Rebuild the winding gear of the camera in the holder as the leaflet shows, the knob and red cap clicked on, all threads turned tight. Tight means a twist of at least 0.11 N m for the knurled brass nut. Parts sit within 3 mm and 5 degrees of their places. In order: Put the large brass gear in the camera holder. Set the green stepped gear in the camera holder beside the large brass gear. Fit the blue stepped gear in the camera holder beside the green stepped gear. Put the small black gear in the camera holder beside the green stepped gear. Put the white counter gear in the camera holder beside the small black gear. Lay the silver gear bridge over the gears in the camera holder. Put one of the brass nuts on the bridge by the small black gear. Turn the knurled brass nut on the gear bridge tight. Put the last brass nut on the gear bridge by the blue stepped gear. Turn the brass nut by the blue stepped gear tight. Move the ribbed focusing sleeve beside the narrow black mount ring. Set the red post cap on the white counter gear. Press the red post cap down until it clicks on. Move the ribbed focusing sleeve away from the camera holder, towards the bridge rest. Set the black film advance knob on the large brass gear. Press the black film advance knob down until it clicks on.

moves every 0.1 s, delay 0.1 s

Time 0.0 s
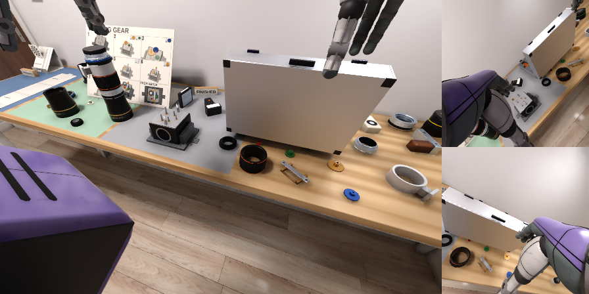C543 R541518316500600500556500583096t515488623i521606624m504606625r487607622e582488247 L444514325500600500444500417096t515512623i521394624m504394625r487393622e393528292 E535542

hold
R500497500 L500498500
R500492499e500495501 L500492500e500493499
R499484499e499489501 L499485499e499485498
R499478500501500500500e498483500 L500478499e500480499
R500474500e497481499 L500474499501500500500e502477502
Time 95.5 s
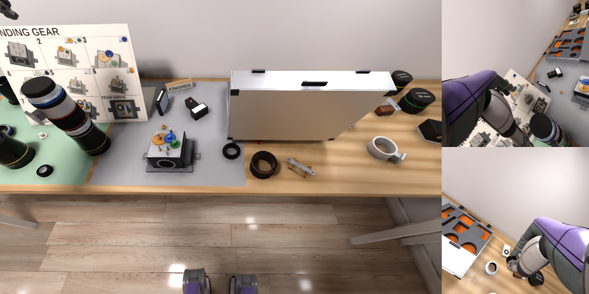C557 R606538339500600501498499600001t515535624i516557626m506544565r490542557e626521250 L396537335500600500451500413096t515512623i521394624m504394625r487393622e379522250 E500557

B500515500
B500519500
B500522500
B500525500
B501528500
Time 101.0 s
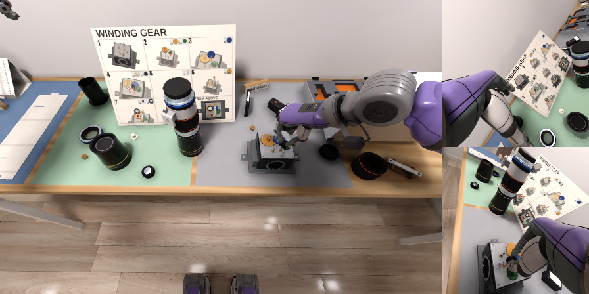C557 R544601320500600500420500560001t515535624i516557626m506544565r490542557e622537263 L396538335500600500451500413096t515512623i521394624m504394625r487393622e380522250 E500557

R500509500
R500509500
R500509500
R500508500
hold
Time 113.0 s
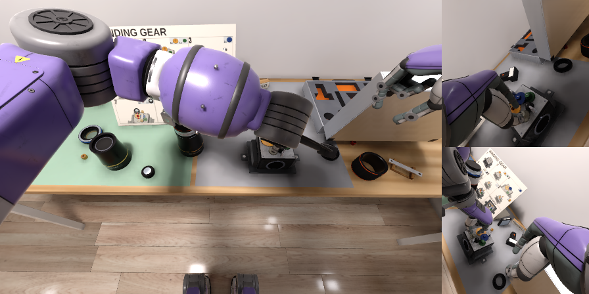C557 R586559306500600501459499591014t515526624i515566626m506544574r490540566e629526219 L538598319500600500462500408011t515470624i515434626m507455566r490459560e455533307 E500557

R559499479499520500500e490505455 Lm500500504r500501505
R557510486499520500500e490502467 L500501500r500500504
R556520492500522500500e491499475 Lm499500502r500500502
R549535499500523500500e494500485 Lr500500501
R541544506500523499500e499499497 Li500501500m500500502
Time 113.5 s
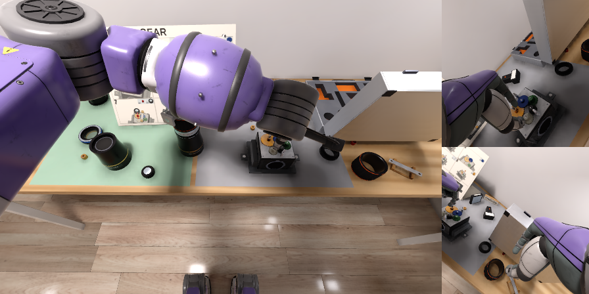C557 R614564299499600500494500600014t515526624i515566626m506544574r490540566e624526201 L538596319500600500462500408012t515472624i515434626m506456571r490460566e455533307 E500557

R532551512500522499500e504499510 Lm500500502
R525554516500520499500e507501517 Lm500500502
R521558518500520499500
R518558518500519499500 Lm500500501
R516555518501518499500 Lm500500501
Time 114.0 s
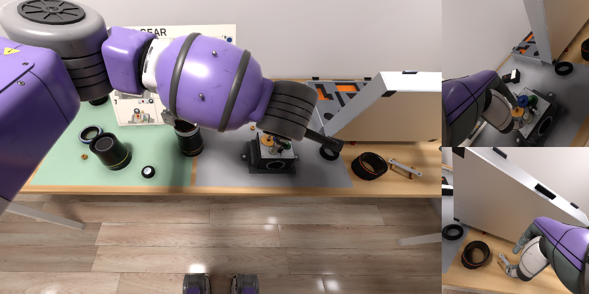C557 R630596307500600500537500593014t515526624i515566626m506544574r490540566e627527212 L538596319500600500462500408012t515472624i515435626m506456573r490460566e455533307 E500557

R515554518501517499500
R513545516501514499500
R509534512500510500500
R504519506500506500500
hold
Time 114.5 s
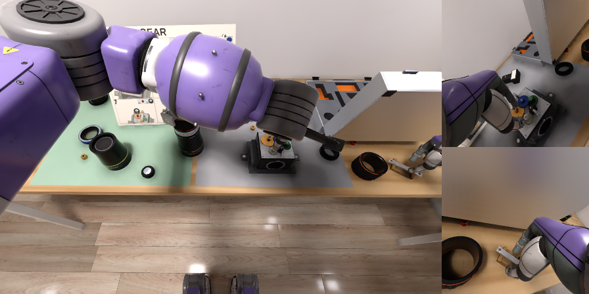C557 R636616313500600500556500583014t515526624i515566626m506544574r490540566e629530228 L538596319500600500462500408011t515472624i515435626m506456574r490460566e455533307 E500557

hold
hold
R500500501
hold
R503503502
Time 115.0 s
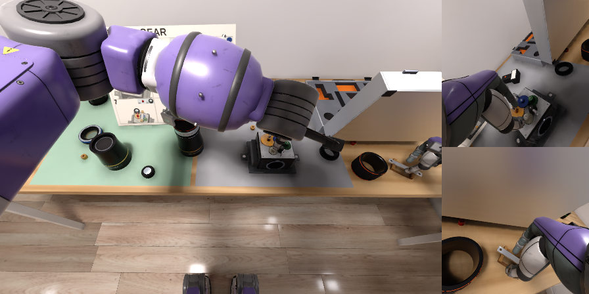C557 R637617314500600500557500582014t515526624i515566626m506544574r490540566e630530229 L538596319500600500462500408011t515472624i515435626m506456574r490460566e455533307 E500557

R509509504
R514514506500501500500
R514515507
R510514505500501500500
R505513502
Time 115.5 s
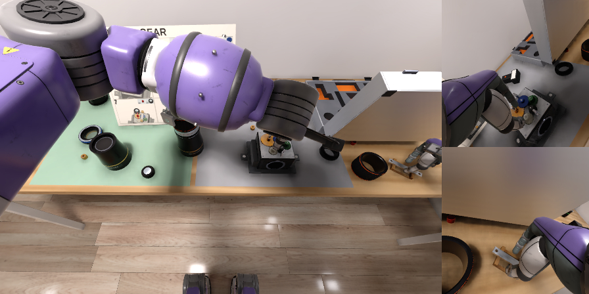C557 R642624316500600500558500581014t515526624i515566626m506544574r490540566e629531235 L538596319500600500462500408011t515472624i515435626m506456574r490460566e455533307 E500557

R502509500
R500504500
hold
hold
hold
hold
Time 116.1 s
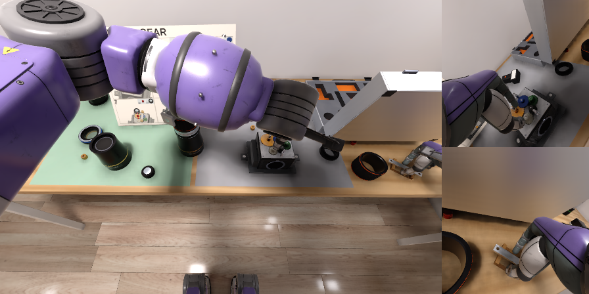C557 R643626317500600500558500581014t515526624i515566626m506544574r490540566e629532237 L538596319500600500462500408011t515472624i515435626m506456574r490460566e455533307 E500557

hold
R501499500
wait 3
Rt500505500i500495500
hold
Rt500505500i500494500
Rt500504500i500494500
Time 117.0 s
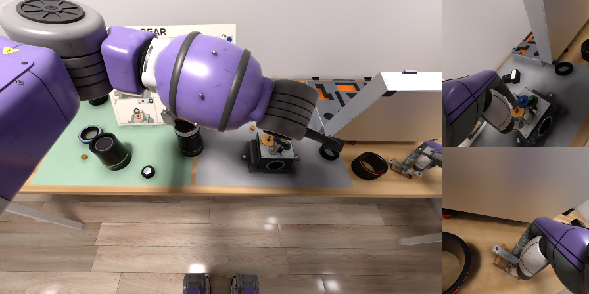C557 R643626317500600500558500581008t515531624i515562626m506544574r490540566e629532237 L538596319500600500462500408011t515472624i515435626m506456574r490460566e455533307 E500557

Rt500504500i501494500
Rt500504500
Rt501504499i501495498
Rt501509497i501490496m500500497r500500498
Rt501514495i502485494r500500497
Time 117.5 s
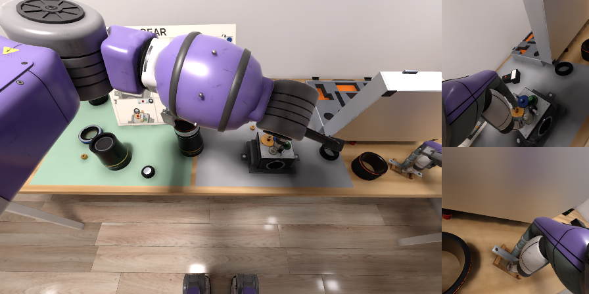C557 R643626317500600500558500581003t515533625i516558626m506544574r490540566e629532237 L538596319500600500462500408011t515472624i515435626m506456574r490460566e455533307 E500557

Rm500500497
Rt501515495m500500497r500500497
Rm500500497r500500497
Rm500500497
Rm500500497r500500497
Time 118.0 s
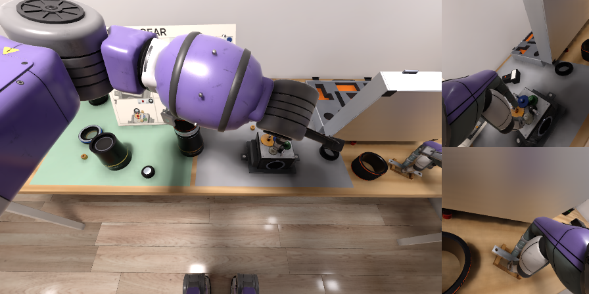C557 R643626317500600500558500581002t515534624i516557625m507544568r490541560e629532237 L538596319500600500462500408011t515472624i515435626m506456574r490460566e455533307 E500557

hold
R500492500500499500500t502514496m500500497r500501497 L494494501
R499477498500497500500 L485482504
R498467493500490500500m500500497r500501498 L477473507501501500500e475479499
R496466485500480501500 L474470507501502500500e471476498
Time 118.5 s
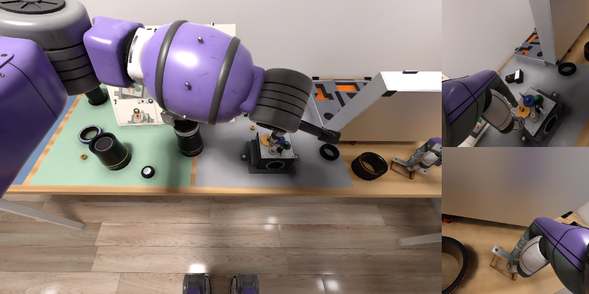C557 R642618315500600500552500585002t515534624i516557625m507544565r490542557e630530230 L533590320500600500461500408011t515472624i515435626m506456574r490460566e448528306 E500557

R495466481500473501500e498486464 L474469507500502500500e469478496
R495467481500472500500t502514495m500501499r500501499 L475470506
R496465483500472500500 L475469508500501500500
R496467484500473500500 L476473507500502500500
R495457487500473500500 L472468508
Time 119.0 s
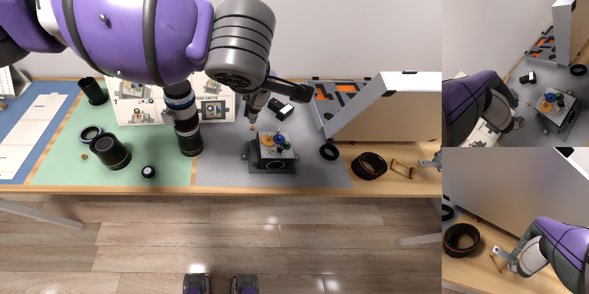C557 R640597305501600500500500600003t515534624i516557625m507545563r490543556e628523214 L517572324500600501458501409011t515472624i515435626m506456574r490460566e432518303 E500557

R493445492500473501500 L466462509499502501500e465479484
R491439500500477501500 L462461511499502501500e462478480
R492437507500483501500 L459461512500502500500
R493438513499488501500 L455467512500502500500
R493438517499492500500 L453473513500503500500
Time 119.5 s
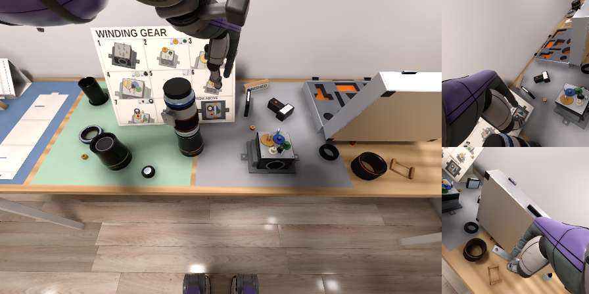C557 R636567307500600501468499595003t515534624i516557625m507545563r490543555e628523213 L497554330500600500455500411011t515472624i515435626m506456574r490460566e412510292 E500557

R493440520499493500500 L450484514
R493441522500492500500 L448494515500502500500
R492451522500490500500 L454501513e472509475
R491466520499488500500 L466504510500501501500e482505482
R494480513499490500500 L480503506500501501500
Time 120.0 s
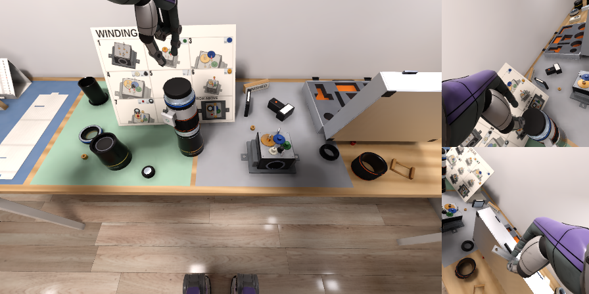C557 R631538318500600500450500587003t515534624i516557625m507545563r490543555e630523234 L472550336500600500452501412011t515472624i515435626m506456574r490460566e396513278 E500557

R498492506500496500500 L492502503
hold
hold
hold
R500501500
hold
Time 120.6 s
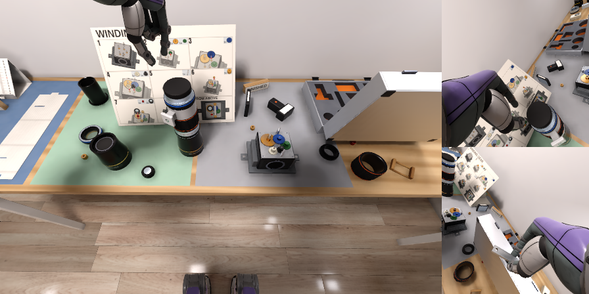C557 R631538319500600500449500586003t515534624i516557625m507545563r490543555e629523237 L471550337500600500451500413011t515472624i515435626m506456574r490460566e395514277 E500557

R500501500
R500501500
hold
hold
hold
B500503500
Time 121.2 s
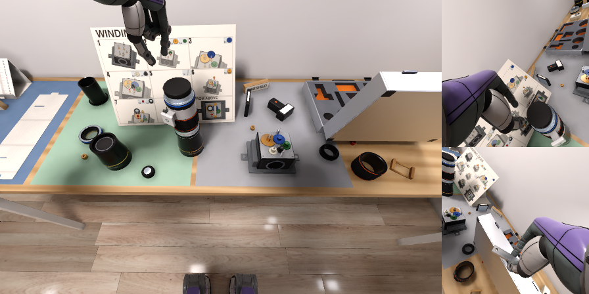C557 R631538319500600500449500586003t515534624i516557625m507545563r490543555e629523237 L471550337500600500451500413011t515472624i515435626m506456574r490460566e395514277 E500557

B500508500
B500513500
B500518500
B500522500
B499526500
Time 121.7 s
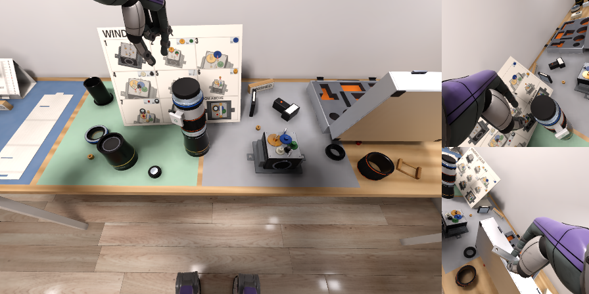C557 R631538319500600500449500586003t515534624i516557625m507545563r490543555e630523237 L471550337500600500451500413011t515472624i515435626m506456574r490460566e396514277 E500557

Rt503514495 B499529500
L499500499 B499532500
B500534500
B500536500
B500537500
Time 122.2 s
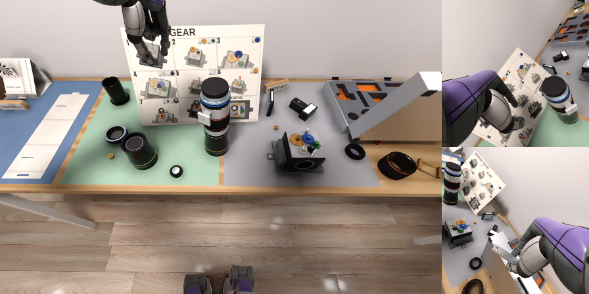C557 R631538319500600500449500586003t516534624i516557625m507545563r490543555e631523237 L471550337500600500451500413011t515472624i515435626m506456574r490460566e397514277 E500557

B499537500
B499536500
B499536500
B500535500
B500532500
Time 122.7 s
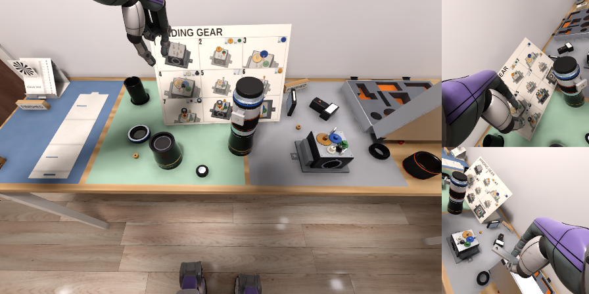C557 R631538319500600500449500586003t516534624i516557625m507545563r490543555e629523237 L471550337500600500451500413011t515472624i515435626m506456574r490460566e395514277 E500557

B500529500
B500524500
B500521500
B499517500
B499512500
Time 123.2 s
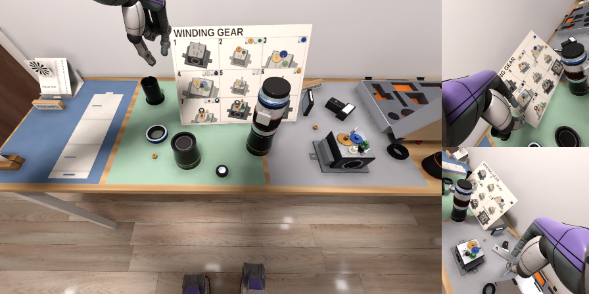C557 R631538319500600500449500586003t516534624i516557625m507545563r490543555e630523237 L471550337500600500451500413011t515472624i515435626m506456574r490460566e396514277 E500557

B500507500
hold
hold
hold
Rt501514496
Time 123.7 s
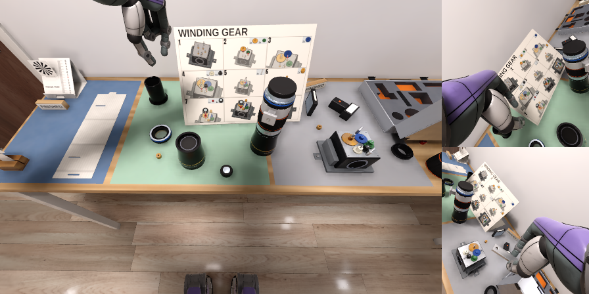C557 R631538319500600500449500586003t516534624i516557625m507545563r490543555e629523237 L471550336500600500451500413011t515472624i515435626m506456574r490460566e395514277 E500557

hold
hold
hold
R490512492
R478525484
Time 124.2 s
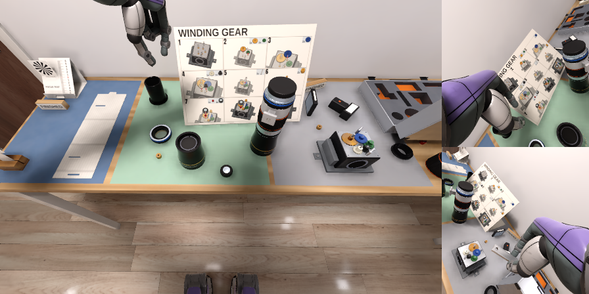C557 R628542316500600500449500586003t516534624i516557625m507545563r490543555e629523234 L471550336500600500451500413011t515472624i515435626m506456574r490460566e395514277 E500557

R469535477500499500500
R465541475500498500500
R465548477500497500500
R468551481500496501500
R470555485500494501500e496500481
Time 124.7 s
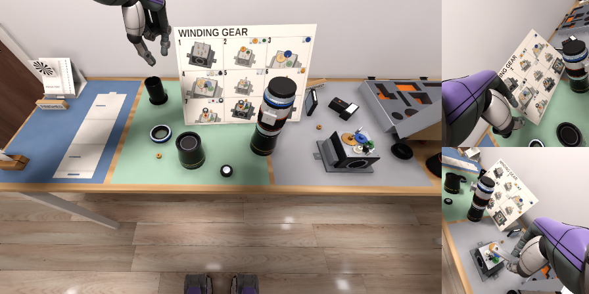C557 R611566305500600500444500583003t516534624i516557625m507545563r490543555e628521214 L471550337500600500451500413011t515472624i515435626m506456574r490460566e395514277 E500557

R473556489500492501500e499505493
R476556497500487500500
R478554506500481500500
R487542520500472500500
R496525533500463500500
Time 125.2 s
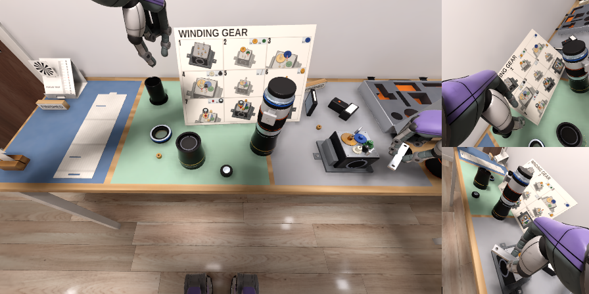C557 R601592307500600500422500562003t516534624i516557625m507545563r490543555e629526224 L471551337500600500451500413011t515472624i515435626m506456574r490460566e395514277 E500557

R504510541500460500500
R507503543500460500500
R506503537500466500500
R505507527500475500500
R503506514501487499500
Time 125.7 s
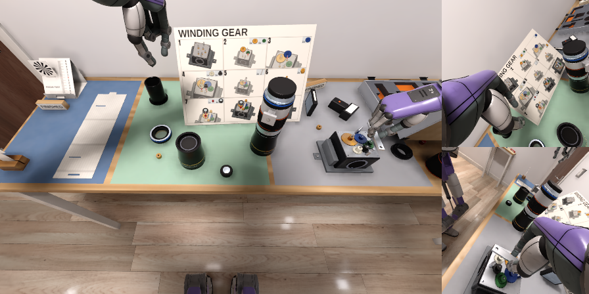C557 R603596327499600499400499503003t516534624i516557625m507545563r490543555e624533259 L471551337500600500451500413011t515472624i515435626m506456574r490460566e395514277 E500557

R502502504501496499500
R501500499
hold
R500501500
R502507500500502499500
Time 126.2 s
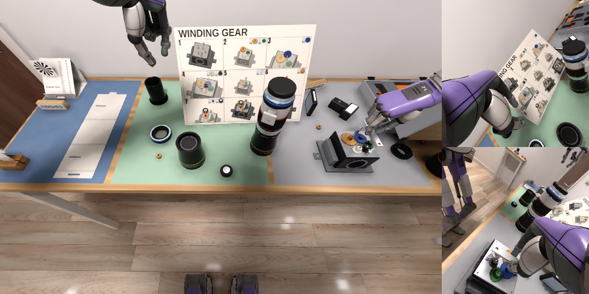C557 R603597328500600500400500499003t516534624i516557625m507545563r490543555e623534261 L471551337500600500451500413011t515472624i515435626m506456574r490460566e395514277 E500557

R503513499500503499500
R502513498t500514495
R501509499
R500505500
hold
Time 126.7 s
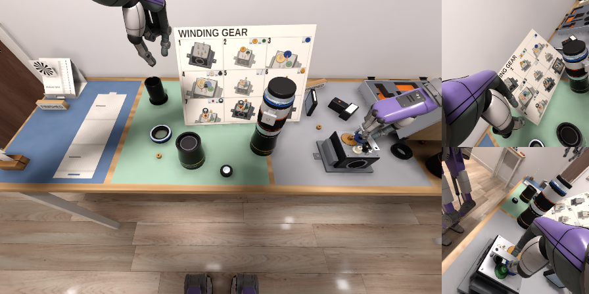C557 R604603327501600500400501502003t514534624i516557625m507545563r490543555e623535261 L471551337500600500451500413011t515472624i515435626m506456574r490460566e395514277 E500557

hold
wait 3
R500499500
R500498500t503514495
hold
hold
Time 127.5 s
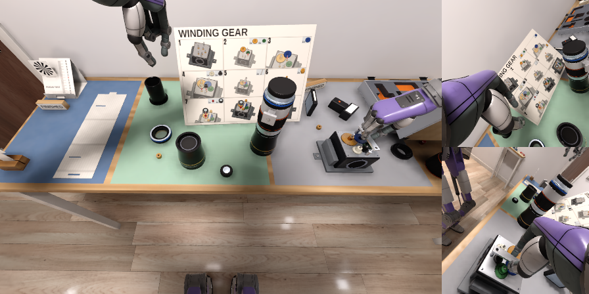C557 R604602327501600500400501502003t515534624i516557625m507545563r490543555e623535261 L471551337500600500451500413011t515472624i515435626m506456574r490460566e395514277 E500557

hold
R499500500500499501500
R499500500500498501500
R499500500500501500500
R499500500500504500500
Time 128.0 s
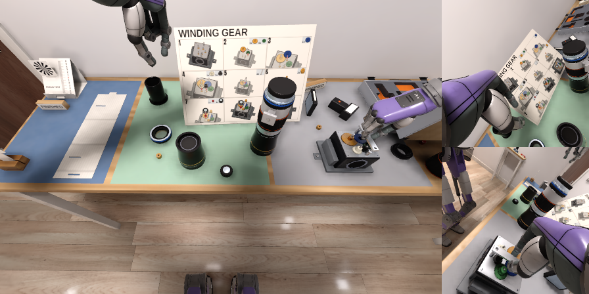C557 R603602327500600500400500502003t515534624i516557625m507545563r490543555e623535261 L471551337500600500451500413011t515472624i515435626m506456574r490460566e395514277 E500557

R501500500500504500500
R502500500
R502500500500497500500
R501500500500494500500
R500500500500497500500
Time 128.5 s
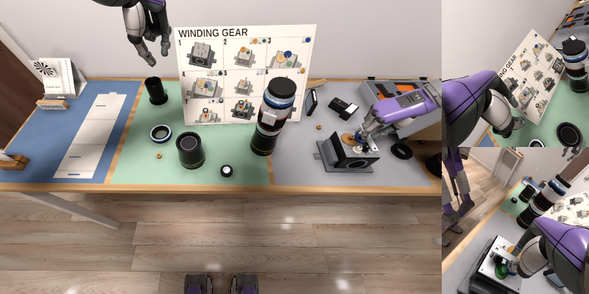C557 R604602327500600500400500500002t515534624i516558625m507545563r490543555e623536261 L471551337500600500451500413011t515472624i515435626m506456574r490460566e395514277 E500557

R500500500500501500500
R500499500500502500500
R500499500
hold
hold
R500503500
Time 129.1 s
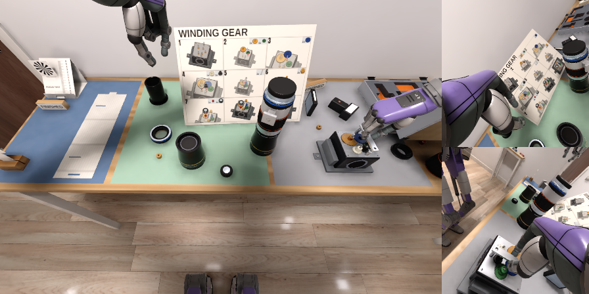C557 R604602327500600500400500502002t515534624i516558625m507545563r490543555e623536261 L471551337500600500451500413011t515472624i515435626m506456574r490460566e395514277 E500557

R500505500
R500504500
hold
hold
hold
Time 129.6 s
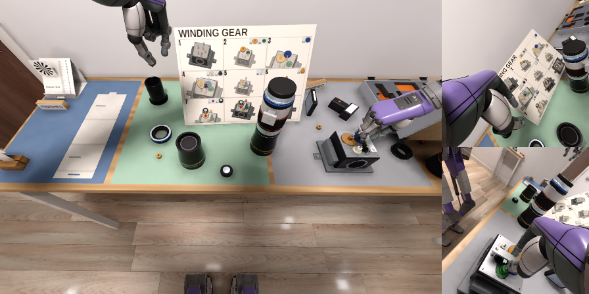C557 R604604327500600500400500502002t515534624i516558625m507545563r490543555e623536261 L471551337500600500451500413011t515472624i515435626m506456574r490460566e395514277 E500557

Rt500507498i501492498
Rt500501500i500499500
Rt500499500i500501500
Rt500498500i500501500
Ri500502499
Rt501498500i500502500
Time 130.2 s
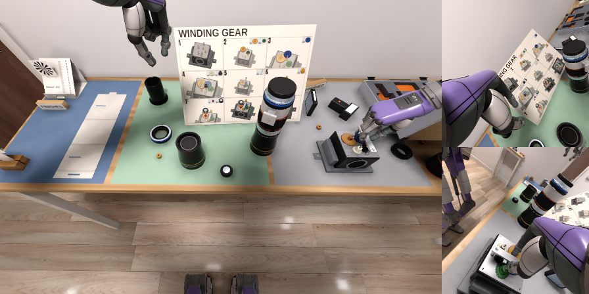C557 R604604327500600500400500502006t515532624i516560626m507545563r490543555e623536261 L471551337500600500451500413011t515472624i515435626m506456574r490460566e395514277 E500557

Ri499504500m500500501r500500501
Rt500498500i499504500m500501503r500498505
Rm500498506r500499505
Rm500496506r500499505
Rm499499506r500499505
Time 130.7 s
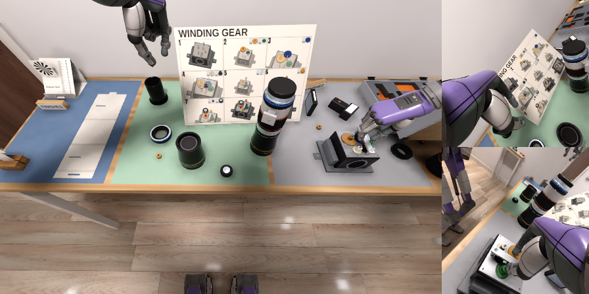C557 R604603327500600500400500502010t515530624i515565626m507544567r490541560e623536261 L471551337500600500451500413011t515472624i515435626m506456574r490460566e395514277 E500557

Rt500499501m499500505r500499505
R500495500m500501504
R500486500
R500480500
R500479500
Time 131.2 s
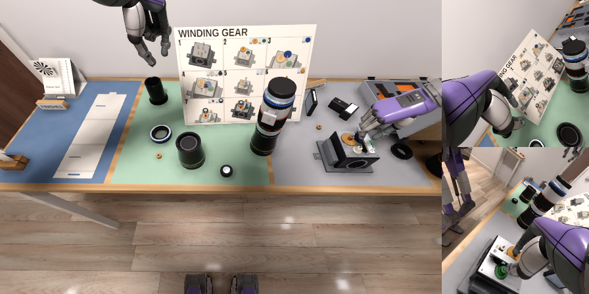C557 R604600327500600500400500502011t515529625i515565626m507543574r490540566e623535260 L471551337500600500451500413011t515472624i515435626m506456574r490460566e395514277 E500557

R500486500
R500494500
hold
R500500500
hold
Rt500499500i500502500m499500501
Rt500490501i500512502m499501512
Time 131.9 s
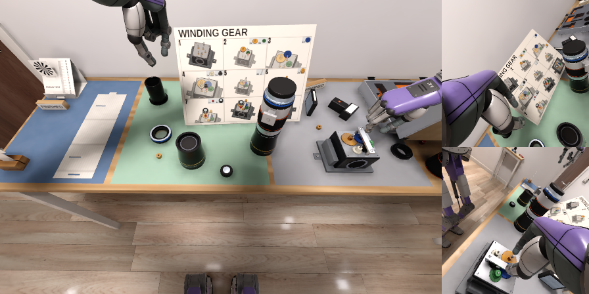C557 R604595327500600500400500502012t515528625i515566626m506543575r490540566e624534260 L471551337500600500451500413011t515472624i515435626m506456574r490460566e395514277 E500557

Rt500476502i504526502m498512533
Rt500466499i506530500m498541546
Rt500470497i506526497m499554537
Ri506516497m502546517
Rt500492498m502527502
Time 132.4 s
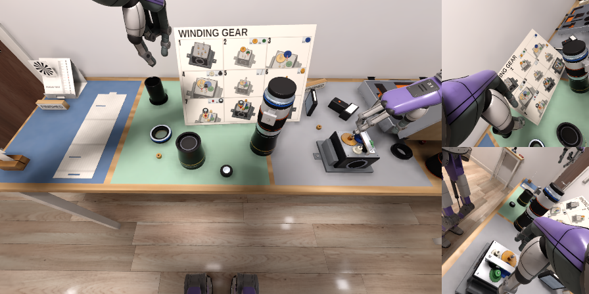C557 R604595327500600500400500502093t515491624i522603625m505595626r490540566e623534260 L471551337500600500451500413011t515472624i515435626m506456574r490460566e395514277 E500557

Rt500497499
hold
R493493500500501500500t500505501i500495500m500494500 L492500500
R481482499500503500500t500511501i500489500m500488500e503491495 L478500500
R469470498500505500500t500515501i500490500m500488500 L464500499
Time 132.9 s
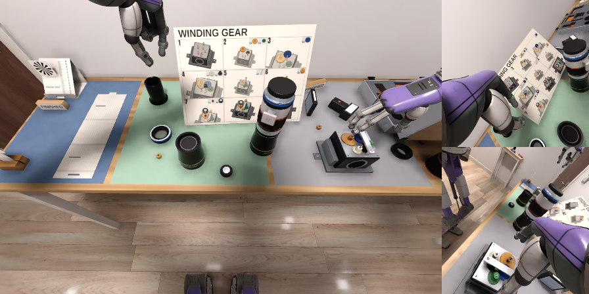C557 R598590327500600500400500504084t515496624i524594627m506597625r490540566e624532258 L465551337500600500451500413011t515472624i515435626m506456574r490460566e392515274 E500557

R460461497500507500500t500513500i500494499m500488500 L455500498
R455458497500508500500t500512500i500493499m500488500 L456500499
R455459498500508500500t500513500i500490500m500488500 L465500500
R453463499499508501500t500513500i500489500m501488500 L478500500
R449467498499508501500t500511500i500488500m501488500
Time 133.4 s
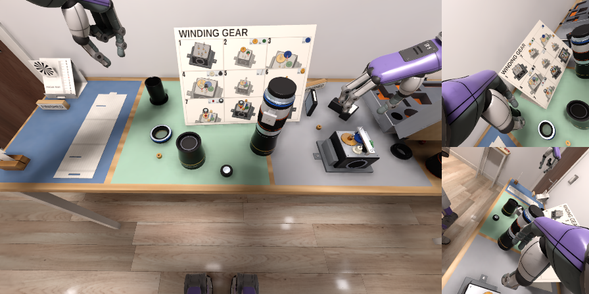C557 R576570326501600500402501518052t515515624i524582626m506580625r490540566e625527256 L447551336500600500451500413011t515472624i515435626m506456574r490460566e385519262 E500557

R445472497500508501500t500509500i500488500m500488500e495490514 L498500500
R443477498500508501500t500508500i500489500m500495500
R442484498500508500500t500502500i500494500m500496500
R440489498500508500500t500503500i500497500
R439495497500508501500t500502499i500497499m500497499e482491531
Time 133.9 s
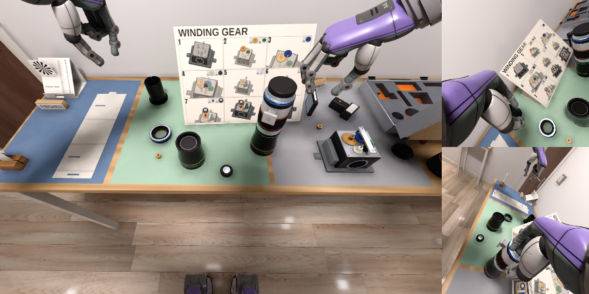C557 R542558323501600500406501534029t515524624i524568626m507568625r490540566e620522268 L447550336500600500451500413011t515472624i515435626m506456574r490460566e384519262 E500557

R438497498500508501500t500501500i500499500m500499500e479489533
R438500498500508501500t500501500e473488536
R437502498500508501500e468490538 L500500500
R438506497500508501500e462490538
R441511497500508500500e458492536
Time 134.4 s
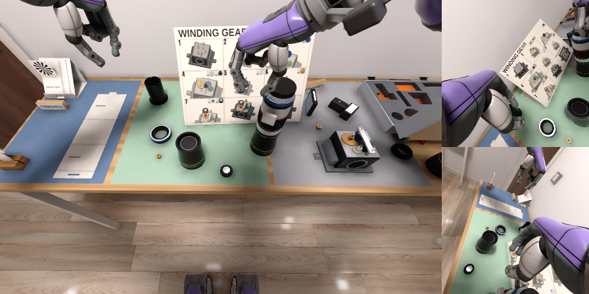C557 R511559322501600500411501546027t515526624i524568626m507568625r490540566e603516288 L447550336500600500451500413011t515472624i515435626m506456574r490460566e384519262 E500557

R442517498500509500500e456497534
R445526498500509501500e452504531
R449534498500509501500e453512527
R453540498500509501500e453519523
R458547499500509500500e455526519
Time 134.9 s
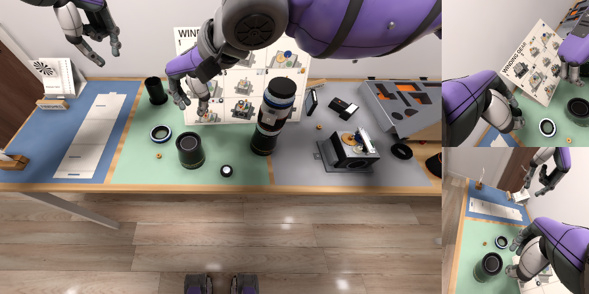C557 R479576320500600499420501560027t515526624i524568626m507568625r490540566e577519303 L447550336500600500451500413011t515472624i515435626m506456574r490460566e384519262 E500557

R463551499501509500500e458531514
R467553499501508500500e461535509
R468554499500508500500e461538505
R469553499500508500500e462539500
R469554499501508500500e461540496
